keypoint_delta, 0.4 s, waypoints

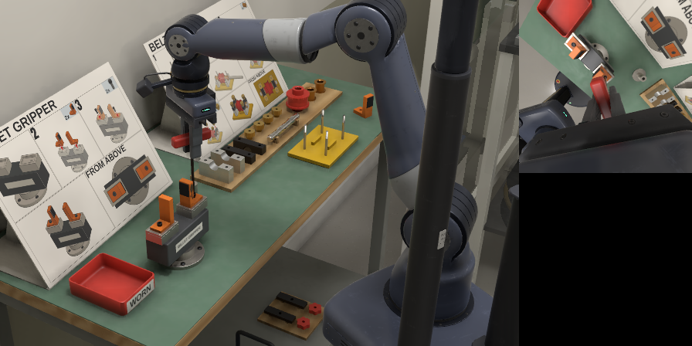R -122 820 1400, -1 100 -1, -54 1 84, 17. Base. Camera 1934, 0 53 85, 100 -1 0

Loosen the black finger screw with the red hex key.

R501505498479500513520500491 B500500500
